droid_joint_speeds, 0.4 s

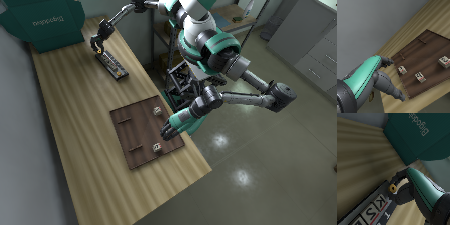R joints 81 56 -72 104 41 -96 95, 579 -304 48, 1 1 -100, 62 -79 0, 23, tips 13 28 124, 24 66 125, 7 67 125, -10 43 56, -22 42 51. L joints 108 118 -79 133 89 -67 17, 384 417 175, 0 -1 -100, -100 1 0, 96, tips 15 12 123, 21 -106 124, 4 -106 125, -13 -107 122, -28 -104 102. Torso joints 169. Base. Camera 573 638 786, -27 -42 -86, -91 40 9

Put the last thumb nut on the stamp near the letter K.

[-0.09, 0.57, 0.04, 0.17, 0.55, 1.40, -1.87, 0.75, 0.000, 0.000, 0.000, 0.000, 0.000, 0.000, 0.000, 0.000, 0.000, 0.000, 0.000, 0.000, 0.000, 0.000, 0.000, -0.01, -0.01, -0.02, -0.01, -0.01, 0.02, 0.00, 0.00, 0.000, 0.000, 0.000, 0.000, 0.000, 0.000, 0.000, 0.000, 0.000, 0.000, 0.000, 0.000, 0.000, 0.000, 0.000, 0.004, 0.000, 0.000, 0.000]
